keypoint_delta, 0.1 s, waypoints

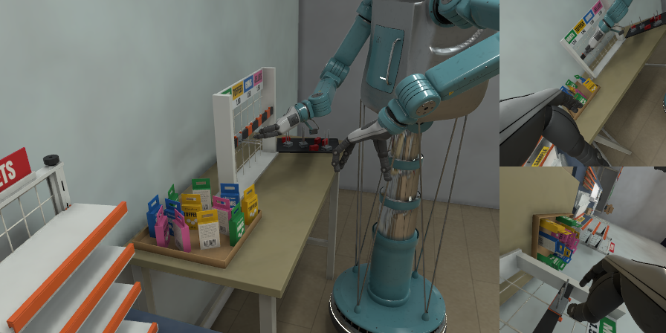R 18 466 1326, -89 35 30, -33 -3 -94, 23, tips 15 20 124, 15 74 126, 6 43 74. L 251 417 900, 0 100 0, 81 0 -58, 96, tips 15 12 123, 21 -106 124, 4 -106 125. Base. Camera 703, -1 40 91, 100 4 0

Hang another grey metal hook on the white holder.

R522465575532562489513534493t500499500i500500500m500500500 L500500501 B500500500
